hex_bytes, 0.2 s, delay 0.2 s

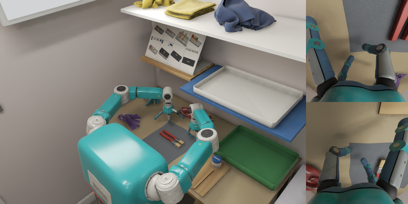R 173 1119 1134, 0 100 0, -100 0 2, 32, tips 0 -23 123, 96 0 109, 0 23 123, -95 0 110. L 17 1118 1308, 0 100 0, -4 0 -100, 31, tips 0 25 123, 95 0 109, 0 -19 122, -95 0 109. Base. Camera 1153, -5 59 80, 100 8 0

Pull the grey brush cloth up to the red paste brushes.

80180080A800800800BF78008008008008008008008008008008008007FF7FD80E800800800BE8800800800800800800800800800800800800800800800
